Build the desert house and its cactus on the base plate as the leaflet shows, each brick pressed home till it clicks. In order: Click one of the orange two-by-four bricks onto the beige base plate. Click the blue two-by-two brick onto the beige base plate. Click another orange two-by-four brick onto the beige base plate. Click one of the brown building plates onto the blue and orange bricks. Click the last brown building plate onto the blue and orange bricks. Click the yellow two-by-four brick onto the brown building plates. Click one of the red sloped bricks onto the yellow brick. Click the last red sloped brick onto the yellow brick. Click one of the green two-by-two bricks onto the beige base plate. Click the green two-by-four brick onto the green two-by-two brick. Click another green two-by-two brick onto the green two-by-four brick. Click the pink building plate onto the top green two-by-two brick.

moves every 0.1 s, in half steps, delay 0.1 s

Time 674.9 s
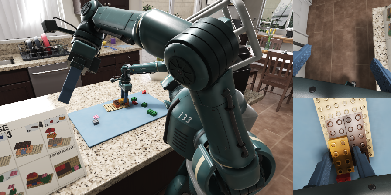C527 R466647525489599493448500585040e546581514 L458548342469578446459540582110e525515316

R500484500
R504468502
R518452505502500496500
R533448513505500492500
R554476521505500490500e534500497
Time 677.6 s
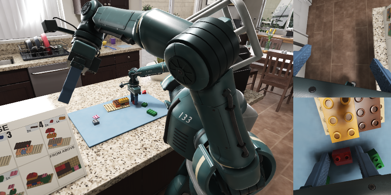C527 R484655531500600500447500585047e554579513 L458548342469578446459540582110e525515316

R500500500500500500460
R500500500500500500460
R500500500500500500466
hold
hold
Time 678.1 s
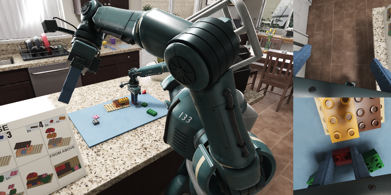C527 R484655531500600500447500585030e554579513 L458548342469578446459540582110e525515316

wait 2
R498482500e502504500
R496462500e508504499
R490442495e502504500
R481430490
R463428487
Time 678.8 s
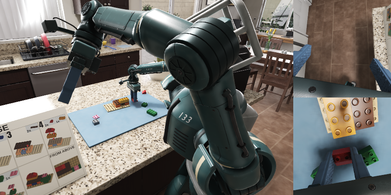C527 R482645530500600500447499585030e555580513 L458548342469578446459540582110e525514316

R447440482
R443474481
R451506484
R471520492
R488524497
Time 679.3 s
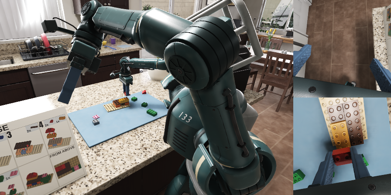C527 R470636526500600500448500585030e544581514 L458548342469578446459540582110e525514316

R498516500
R498506500
hold
R500500500
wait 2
R500504500498500500500
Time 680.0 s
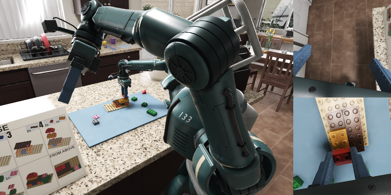C527 R468640526500600500448500585030e543581515 L458548342469578446459540582110e525514316

R500510500
R500512500
R500510500
R500512500
R500520500
